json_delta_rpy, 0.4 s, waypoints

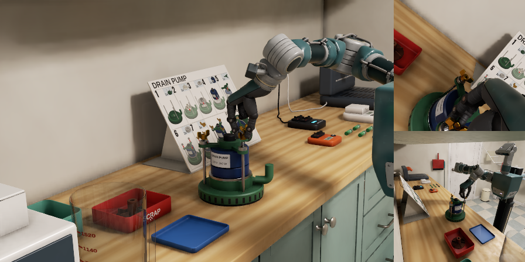R 475 18 184, 0 0 -100, 100 0 0, 8, tips 14 33 124, 24 54 126, 6 58 125, -10 42 58, -22 41 53. Camera -275 1090 523, 62 -74 -25, -77 -63 -3

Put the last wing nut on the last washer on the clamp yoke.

{"arm": {"position": {"x": 1.3, "y": 1.3, "z": -8.9}, "grip": 0.00, "thumb": {"thumb_x": 1.0, "thumb_y": 8.0, "thumb_z": -2.0}, "index": {"index_x": -1.0, "index_y": -4.0, "index_z": -1.3}, "middle": {"middle_x": -0.1, "middle_y": -3.2, "middle_z": -1.2}, "ring": {"ring_x": 0.0, "ring_y": 0.1, "ring_z": -0.5}, "little": {"little_x": 0.0, "little_y": 0.0, "little_z": -1.0}}}
